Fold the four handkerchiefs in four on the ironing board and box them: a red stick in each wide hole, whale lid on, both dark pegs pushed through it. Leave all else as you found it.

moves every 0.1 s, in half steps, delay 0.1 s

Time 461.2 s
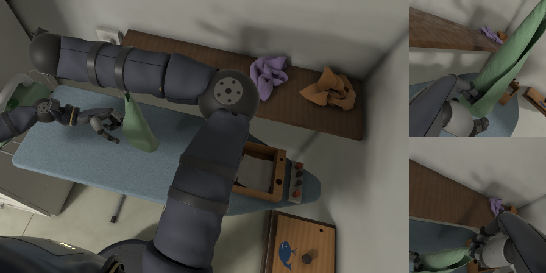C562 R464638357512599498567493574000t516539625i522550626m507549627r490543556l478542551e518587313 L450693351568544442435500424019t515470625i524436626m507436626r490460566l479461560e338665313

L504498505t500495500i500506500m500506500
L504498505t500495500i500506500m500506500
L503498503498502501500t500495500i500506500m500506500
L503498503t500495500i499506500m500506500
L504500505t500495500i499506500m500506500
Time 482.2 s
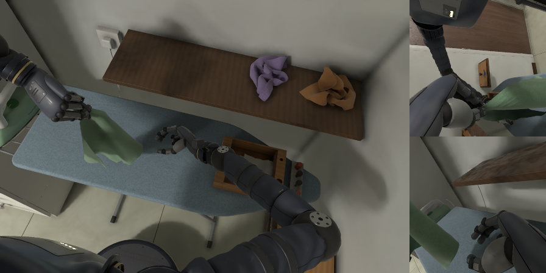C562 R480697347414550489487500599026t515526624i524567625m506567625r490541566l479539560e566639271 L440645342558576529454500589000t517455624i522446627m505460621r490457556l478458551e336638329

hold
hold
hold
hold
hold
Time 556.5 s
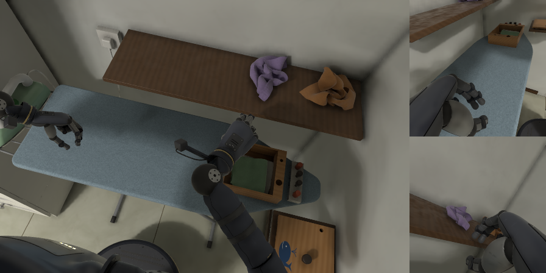C562 R538668350535574557552434554031t515524625i523570625m506570625r490541566l478539559e551674247 L408706349527586458416500446017t515469624i524437626m506437625r490460566l479461560e318647305

R493492545504528488500
R496494553500528489500
R501496559500530489500e449510587
R507498564500530489500
R514498565500530489500
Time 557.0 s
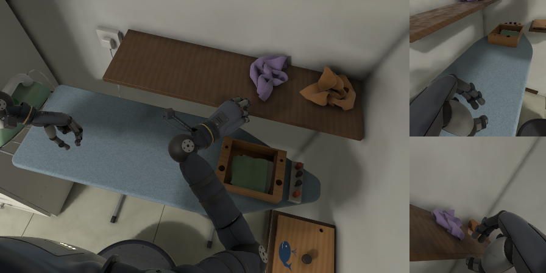C562 R538666363557568545557427538031t515524625i523570625m506570625r490541566l478539559e536679270 L408706349527586458416500446017t515469624i524437626m506437625r490460566l479461560e318647305

R522500564500528489500
R530504557499522492500
R537512548500516496500
R541518536501510497500
R540520526501506497500e505488513
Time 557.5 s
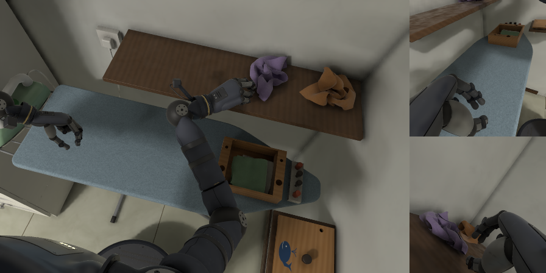C562 R546668379571564531558423526031t515524625i523570625m506570625r490541566l478539559e528676285 L408706349527586458416500446017t515469624i524437626m506437625r490460566l479461560e318647305

R530516517
R521512511
R511506507500500500500
hold
hold
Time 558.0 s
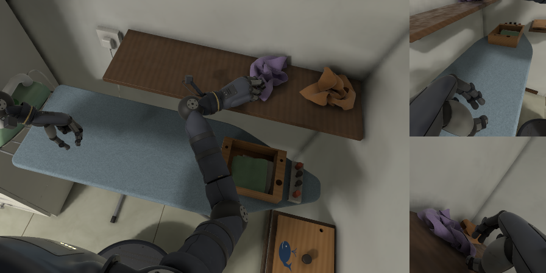C562 R552671382572563530558422524031t515524625i523570625m506570625r490541566l478539559e529674286 L408706349527586458416500446017t515469624i524437626m506437625r490460566l479461560e318647305

hold
R504502500
R508502504
R513502506500502500500
R515504505
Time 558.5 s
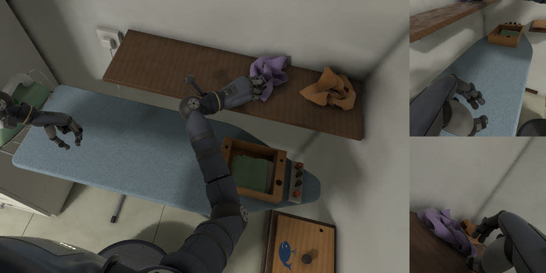C562 R554672383572563529558422524031t515524625i523570625m506570625r490541566l478539559e529674286 L408706349527586458416500446017t515469624i524437626m506437625r490460566l479461560e318647305

R517504506
R519502506
R520502503
R520500501
R521500499
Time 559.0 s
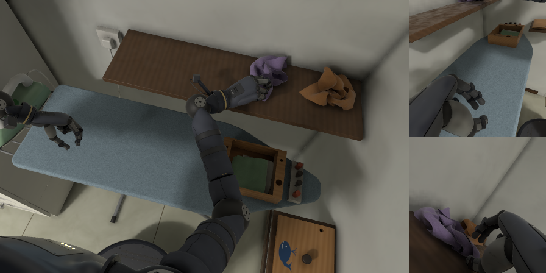C562 R559672384572563529558422524031t515524625i523570625m506570625r490541566l478539559e530673286 L408706349527586458416500446017t515469624i524437626m506437625r490460566l479461560e318647305

R520500497
R513496495
R507490495
R503490497
R499492498
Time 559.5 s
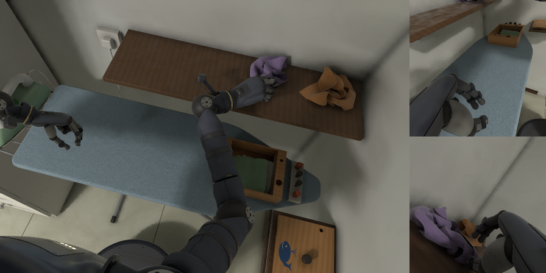C562 R562671383572563529558422524031t515524625i523570625m506570625r490541566l478539559e532673285 L408706349527586458416500446017t515469624i524437626m506437625r490460566l479461560e318647305

hold
R500498500
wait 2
R501502497504500500500t500506500i500496500m500495500
R500504496510500503500
R500504496510500505500t500506500i500496500m500495500
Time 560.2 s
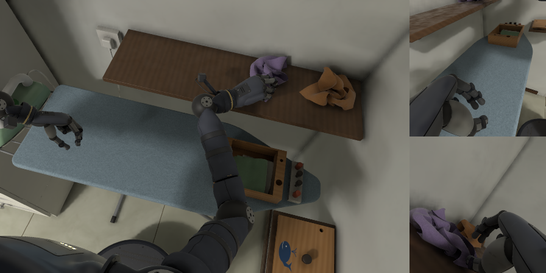C562 R562671383572563531559422522026t515526625i523568625m506567625r490541566l478539559e532673284 L408706349527586458416500446017t515469624i524437626m506437625r490460566l479461560e318647305

R499504496510500505500t500505500i500495500m500495500
R499504496510500505500t500505500m500495500
R499504496510500505500t500505500i500495500m500495500
R499504496510500503500t500505500i500495500m500495500
R499504496510500503500t500505500i500495500m500495500
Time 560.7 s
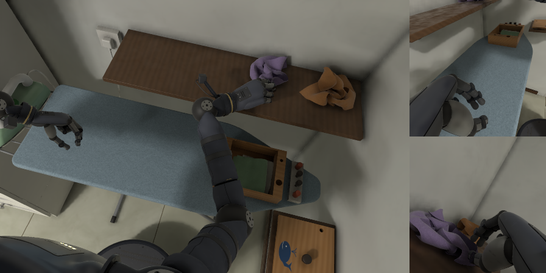C562 R561672382569562537562423514011t515534625i523561625m506560625r490541566l478539559e532675283 L408706349527586458416500446017t515469624i524437626m506437625r490460566l479461560e318647305

R499504496510500505500t500505500i500495500m500495500
R500504496510500505500t500505500i500495500m500495500
Rt500505500i500495500m500495500
Rt500506500i500495500m500495500
R500500500t500506500i500494500m500494500
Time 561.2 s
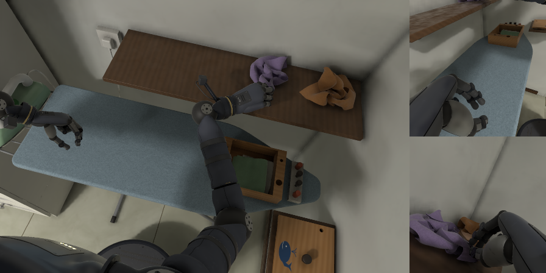C562 R561673382567561541564424509000t515541625i524554626m506553626r490541566l478539559e532676281 L408706349527586458416500446017t515469624i524437626m506437625r490460566l479461560e318647305

Rt500506499i500494499m500494499
Rt500508498i499496499m499494498
Rt501519494i498492497m499489495r500500498l501500498
Rt502528489i496489495m498486492r500500497
Rt503529488i496488495m498485492l501500497
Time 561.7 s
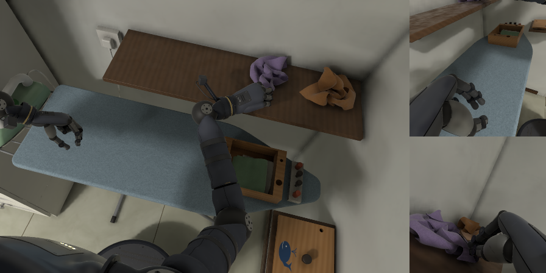C562 R561673382567561541564424509000t515542626i524549625m508550627r490541565l479539558e532676282 L408706349527586458416500446017t515469624i524437626m506437625r490460566l479461560e318647305

Ri496488495r500500497
Rr500500497l501500498
Rl501500498
R500500500r500500497l500500498
Rl500500498
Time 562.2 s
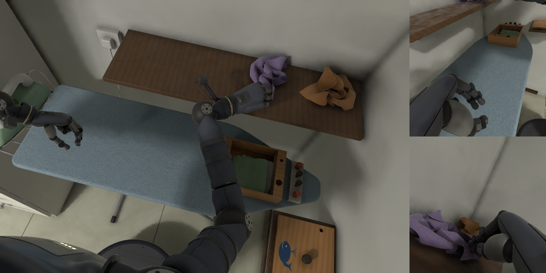C562 R561673382567561541564424509000t515546625i524550626m505545625r490540560l479539555e532676282 L408706349527586458416500446017t515469624i524437626m506437625r490460566l479461560e318647305

Rr500501497l500500498
Rr500500498
R497500499497500499500t502520492i497490496m500494496r500500499
R495498498492500496500t501502497i500503499m501508499r500500502l501500502
R490496497488500496500t500484500i501515500m501518501r500500506l500500505e505494502
R485494495485500495500t499478500i501518500m501520501r500500506
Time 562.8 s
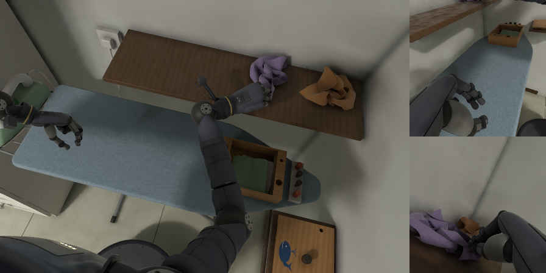C562 R560673381568562539563423512000t516546624i524553626m506549624r490540559l479539554e532675282 L408706349527586458416500446017t515469624i524437626m506437625r490460566l479461560e318647305

R480490492482500492500i501514500m501517501
R471488492480500492500i499508500m500510500r500500502l500500502
R467486491483496496500m499505500r500500502l500500502
R462486491490490502500
R462484489494488507500
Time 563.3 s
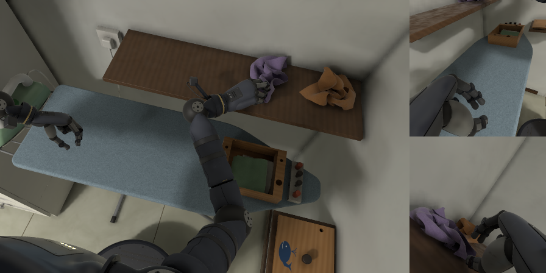C562 R553670379571564531559423525031t515524625i524570626m507570625r490540565l478539559e531675282 L408706349527586458416500446017t515469624i524437626m506437625r490460566l479461560e318647305

R462482489496490508500
R464484490498492507500
R467486493498492505500
R473490497497494503500
R482492496499496503500e501496504
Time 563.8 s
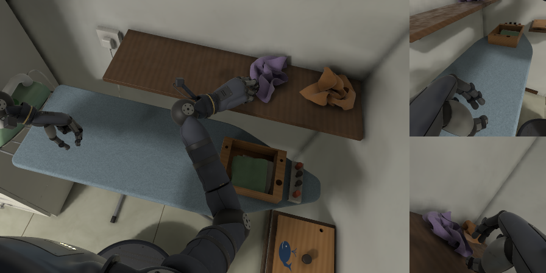C562 R543666377564569535560427533031t515524625i523570626m506570625r490540566l478539559e530676282 L408706349527586458416500446017t515469624i524437626m506437625r490460566l479461560e318647305

R489494498
hold
R500500500
hold
hold
R502500499505502502500
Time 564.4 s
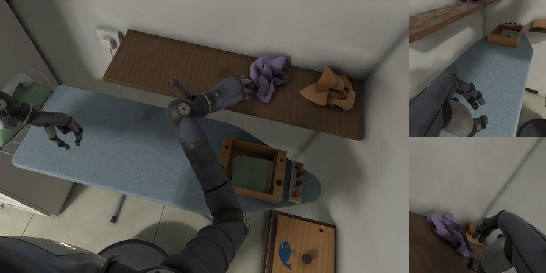C562 R541665377563569535561428534031t515524625i523570626m506570625r490540566l478539559e530676282 L408706349527586458416500446017t515469624i524437626m506437625r490460566l479461560e318647305

R503500497511504502500
R504502494518506504500
R508504493525508504500
R511506494527510505500
R514506493527510505500
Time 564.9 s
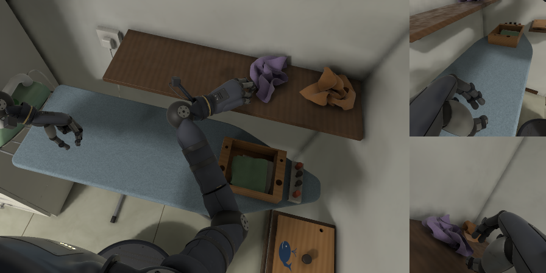C562 R543665376563565543564426519031t515524625i523570626m506570625r490540566l478539559e529678280 L408706349527586458416500446017t515469624i524437626m506437625r490460566l479461560e318647305

R517508489529510504500
R519508489529510504500
R520510490528510507500
R522510492530510506500
R524512491529510504500
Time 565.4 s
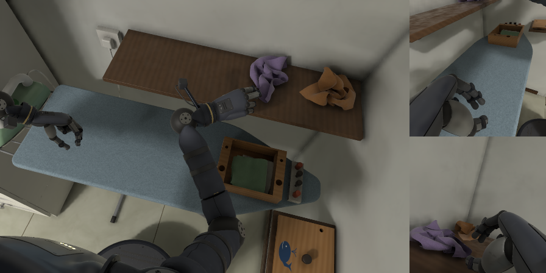C562 R548667374564555553569428492031t515524625i523570626m506570625r490540566l478539559e527681277 L408706349527586458416500446017t515469624i524437626m506437625r490460566l479461560e318647305

R526514490527510505500e501504491
R527514492528510507500e502502495
R530514493527510505500
R529514498520508503500
R527510505513504501500
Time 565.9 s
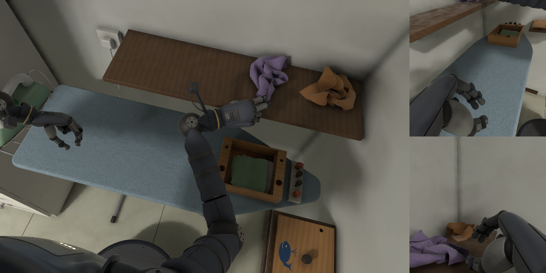C562 R555671372567543560570436468031t515524625i523570626m506570625r490540566l478539559e527682275 L408706349527586458416500446017t515469624i524437626m506437625r490460566l479461560e318647305

R525508510
R521506511
R516504509
R510502505
R505500502
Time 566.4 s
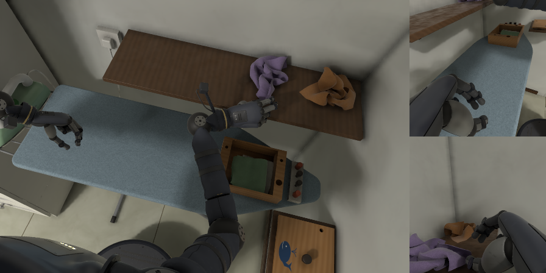C562 R561673374568541561570438464031t515524625i523570626m506570625r490540566l478539559e528681276 L408706349527586458416500446017t515469624i524437626m506437625r490460566l479461560e318647305

hold
R500500500
hold
R500500500501500502500
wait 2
R503500503
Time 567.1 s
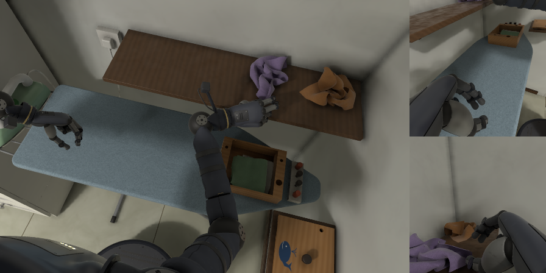C562 R561673375568541561570438464031t515524625i523570626m506570625r490540566l478539559e528681276 L408706349527586458416500446017t515469624i524437626m506437625r490460566l479461560e318647305

R507500506
R509500507
R509498507
R509498507
R509500507500502500500
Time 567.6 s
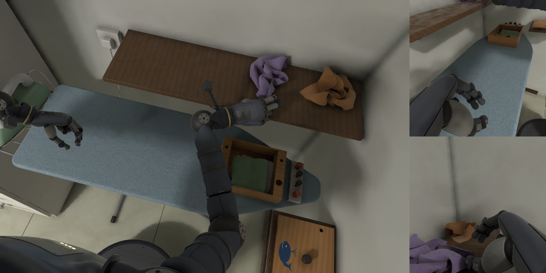C562 R563672376568541561570438464031t515524625i523570626m506570625r490540566l478539559e528680278 L408706349527586458416500446017t515469624i524437626m506437625r490460566l479461560e318647305

R506500504
hold
R500500500
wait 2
Rt500508500i500494500m500495500
R499502503
R497502503i500494500m500495500
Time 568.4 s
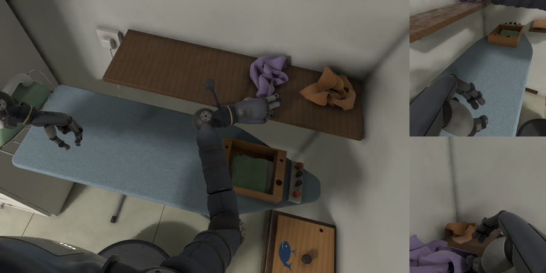C562 R564672377568541561570438463026t515527625i523567626m506568625r490540566l478539559e528680279 L408706349527586458416500446017t515469624i524437626m506437625r490460566l479461560e318647305

R497502503t500506500i500494500m500495500
R498502501t500505500i500494500m500495500
R498502501t500506500i500494500m500495500
R498504501500498500500t500506500i500493500m500495500
R497502503t500506500i500493500m500495500
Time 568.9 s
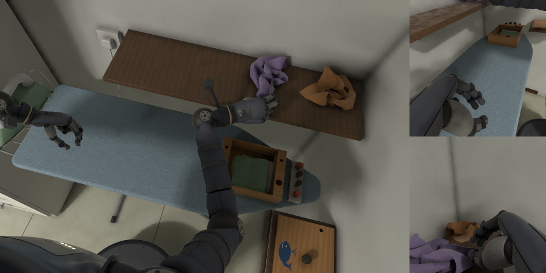C562 R564673378568541561570438464008t515536625i523558626m506560625r490540566l478539559e527680279 L408706349527586458416500446017t515469624i524437626m506437625r490460566l479461560e318647305

R499502503t500506499i500493499m500495500
R499502503t500507500i500493499m500495500
R498502501i500493498m500494499
R498502501t500507499m500494500
Rm500494500
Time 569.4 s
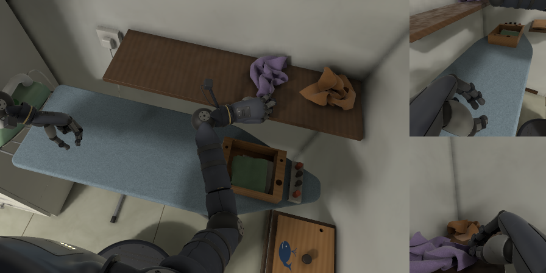C562 R563674379568541561570438464000t515541626i525550625m506554626r490540566l478539559e527680279 L408706349527586458416500446017t515469624i524437626m506437625r490460566l479461560e318647305

Rm500493499
R500500500t501514496i498496499m499495497r500500499
Rt502523492i497492497m499491494r500500497l501500497
Rt503530488i495489495m498488492
Rr500500497
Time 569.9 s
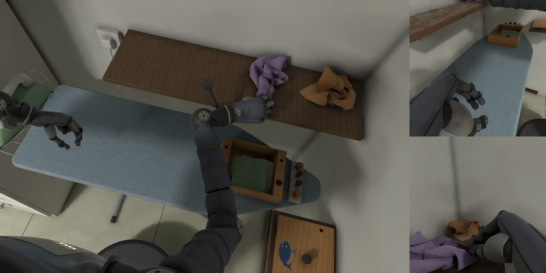C562 R563674379568541561570438464000t515545625i525549625m507552627r490540564l479539558e527680280 L408706349527586458416500446017t515469624i524437626m506437625r490460566l479461560e318647305

Ri496488495r500500497l501500498
Rl501501498
Rr500500497l500500498
Rt503520491m503493496r500500497l500500498
Rl500500498
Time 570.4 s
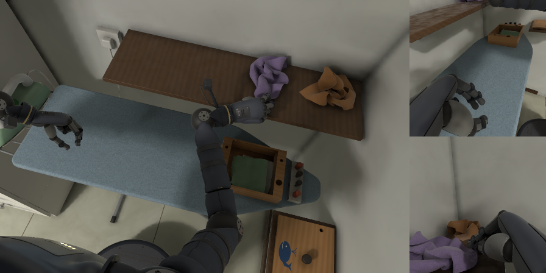C562 R563674379568541561570438464000t515552623i526548625m503545623r490540560l479540555e527680280 L408706349527586458416500446017t515469624i524437626m506437625r490460566l479461560e318647305

Rr500501497l500501498
Rl500501498
R500498500499500498500
R500492500497496499500m498493496r499501499l500501499
R497486499494490500500
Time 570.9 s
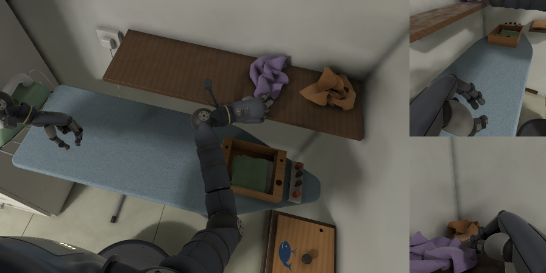C562 R563673379567541562570438465000t518552623i527550626m507546624r490541557l479541552e527680279 L408706349527586458416500446017t515469624i524437626m506437625r490460566l479461560e318647305

R495478498488484502500r499502499l500501499
R493472498486480503500
R490468497485478501500
R489466498484476502500
R489466500482476503500e536484482
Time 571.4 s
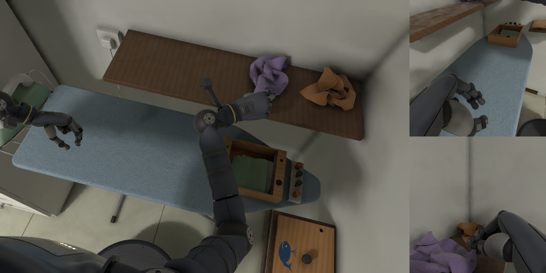C562 R560666379554551567576436487000t517552623i527549625m506546623r490543556l478542551e534679274 L408706349527586458416500446017t515469624i524437626m506437625r490460566l479461560e318647305

R487468500483476500500e537482486
R485468501482476498500
R485470501482476498500
R484468502482476498500
R482470503482474498500
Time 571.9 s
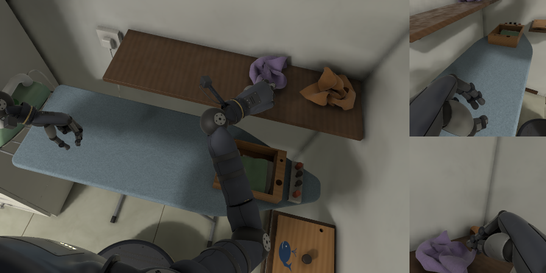C562 R556658379539562568575436516000t517552623i527549625m506546623r490543556l478542551e543674271 L408706349527586458416500446017t515469624i524437626m506437625r490460566l479461560e318647305

R482470503483474500500
R482472503483476500500
R480474503482476498500
R480474503482476498500
R478476504484476497500
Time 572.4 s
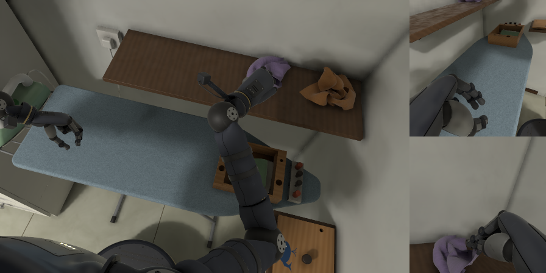C562 R550651380525573564567440543000t517552623i527549625m506545623r490543556l478542551e550667271 L408706349527586458416500446017t515469624i524437626m506437625r490460566l479461560e318647305

R478476504486474497500e527466503
R475478503485474495500
R475478503485474495500
R474480503485474495500
R472482504485474495500
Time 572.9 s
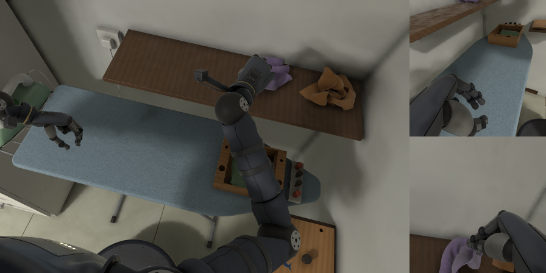C562 R543645381514581558551445566000t517552623i527549625m506545623r490543556l478542551e555659273 L408706349527586458416500446017t515469624i524437626m506437625r490460566l479461560e318647305

R474484503488476496500
R478486504490480497500
R482490504492486496500
R486494503493490498500
R492498501496494500500
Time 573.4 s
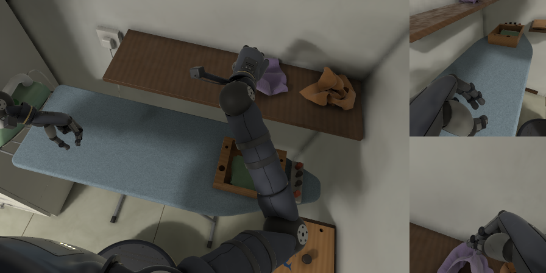C562 R537643381507585551537450578000t517552623i527549625m506545623r490543556l478542551e557655275 L408706349527586458416500446017t515469624i524437626m506437625r490460566l479461560e318647305

hold
hold
R500498500
R492494501500498500500
R481490505498496501500
R470484507497496499500
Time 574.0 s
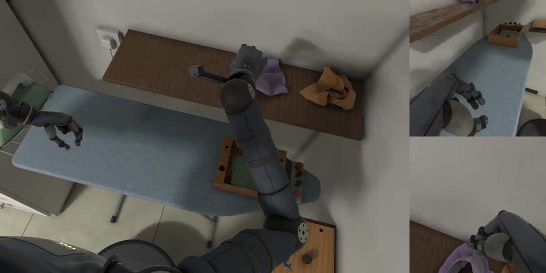C562 R535642382507586551536450579000t517552623i527549625m506545623r490543556l478542551e556654277 L408706349527586458416500446017t515469624i524437626m506437625r490460566l479461560e318647305

R466480506497494499500
R460478506497492499500
R457480505496492500500
R456478503496494500500
R454480502496494500500
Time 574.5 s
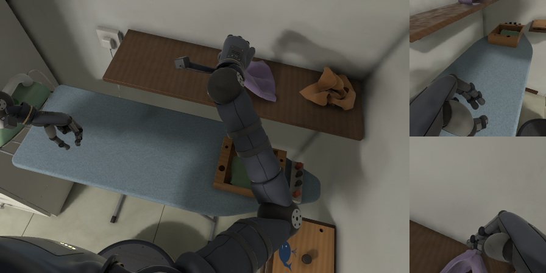C562 R525637383504587548531453583000t517552623i527549625m506545623r490543556l478542551e552651285 L408706349527586458416500446017t515469624i524437626m506437625r490460566l479461560e318647305

R451482501495492498500
R453484500495490498500
R454486498496492500500e486486525
R453490494496494500500e485486523
R452492492496494500500
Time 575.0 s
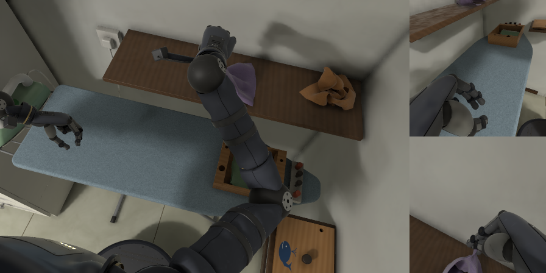C562 R512632383502589545524456587000t517552623i527549625m506545623r490543556l478542551e548648293 L408706349527586458416500446017t515469624i524437626m506437625r490460566l479461560e318647305

R452492490496494500500
R451492488494494500500
R451494488494496500500
R452496486496496500500
R453494483496496500500
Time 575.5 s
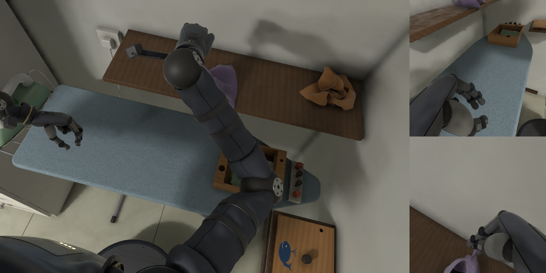C562 R498631380500592540520460590000t517552623i527549625m506545623r490543556l478542551e542646299 L408706349527586458416500446017t515469624i524437626m506437625r490460566l479461560e318647305

R454494481496496500500
R456496478493494498500
R457498477493494498500
R459498475496496500500
R460500472494498500500
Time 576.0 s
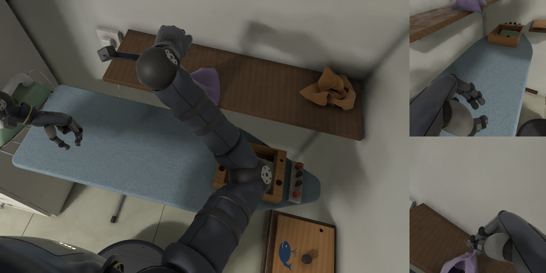C562 R486630375500593536515465592000t517552623i527549625m506545623r490543556l478542551e536645304 L408706349527586458416500446017t515469624i524437626m506437625r490460566l479461560e318647305

R462504472491498499500
R461508470491498499500
R463512469492500501500
R465514468492500501500e483500511
R468516467491498499500e493488509
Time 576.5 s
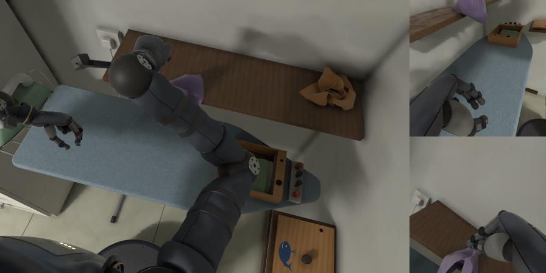C562 R475632366499596529514472595000t517552623i527549625m506545623r490543556l478542551e530645308 L408706349527586458416500446017t515469624i524437626m506437625r490460566l479461560e318647305

R472516466491500499500e501478508
R473516463491500499500e505476507
R476516460493500498500e505476507
R479516461493500498500e502480506
R483514466493500498500e502482506
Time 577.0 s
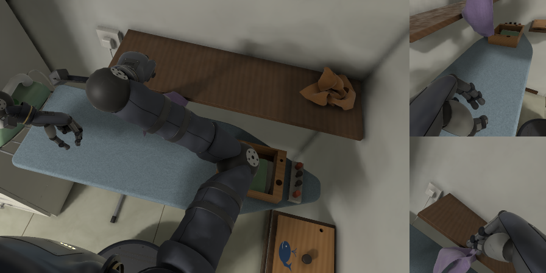C562 R468637356501598522514478597000t517552623i527549625m506545623r490543556l478542551e530639310 L408706349527586458416500446017t515469624i524437626m506437625r490460566l479461560e318647305

R486512469493500498500e506476504
R493510475495500498500e511478502
R496508482e511482500
R499506492497500499500
hold
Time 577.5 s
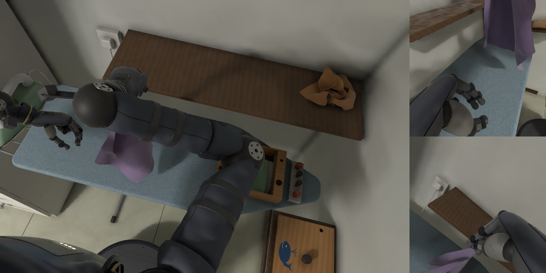C562 R465640349502598518513482597000t517552623i527549625m506545623r490543556l478542551e532634310 L408706349527586458416500446017t515469624i524437626m506437625r490460566l479461560e318647305

hold
hold
hold
R499498498
hold
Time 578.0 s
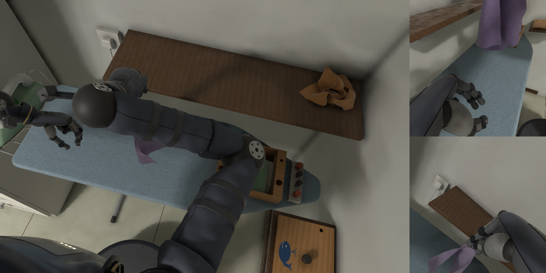C562 R465640349503598517514482597000t517552623i527549625m506545623r490543556l478542551e532634311 L408706349527586458416500446017t515469624i524437626m506437625r490460566l479461560e318647305

hold
R500500500
hold
hold
hold
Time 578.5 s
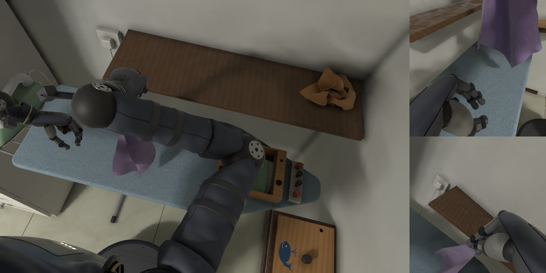C562 R465640349503598517514482597000t517552623i527549625m506545623r490543556l478542551e532634311 L408706349527586458416500446017t515469624i524437626m506437625r490460566l479461560e318647305

hold
hold
hold
hold
hold
